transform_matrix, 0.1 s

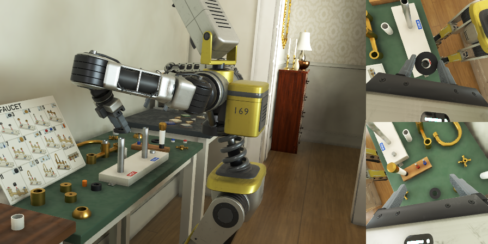R 452 -437 186, 15 54 -83, 96 -26 0, 110. L 350 82 194, -28 -48 -83, -87 50 0, 55. Base. Camera -290 1269 502, 32 -92 -20, -94 -34 6
right matrix: 0.218 0.965 0.147 0.452 0.802 -0.263 0.536 -0.437 0.556 0.001 -0.831 0.186; gripper: 0.110
left matrix: -0.413 -0.867 -0.278 0.350 -0.722 0.497 -0.481 0.082 0.555 0.002 -0.832 0.194; gripper: 0.055
base: 0.000 0.000 0.000

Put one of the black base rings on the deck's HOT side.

left matrix: -0.412 -0.868 -0.278 0.351 -0.723 0.497 -0.480 0.083 0.555 0.003 -0.832 0.179; gripper: 0.045
